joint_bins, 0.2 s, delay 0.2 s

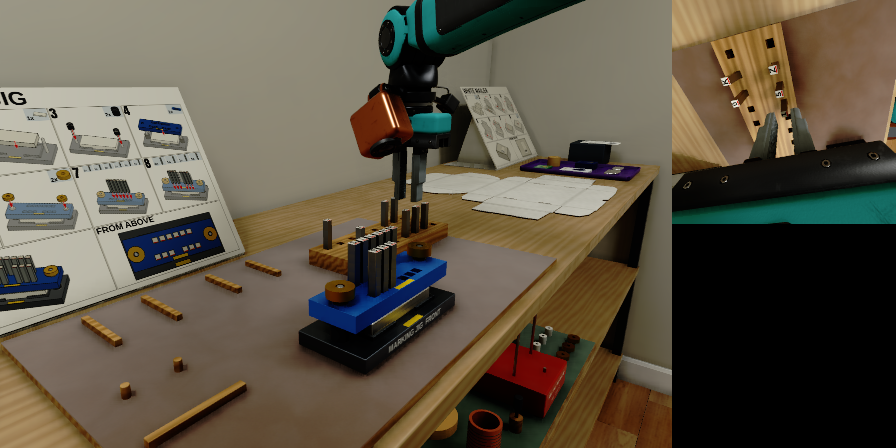R joints 31 7 92 0 81 -120, 635 -349 104, 0 0 -100, -100 2 0, 19. Camera 288 272 258, 60 -75 -28, -79 -62 -1

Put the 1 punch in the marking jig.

128 128 128 128 127 128 43
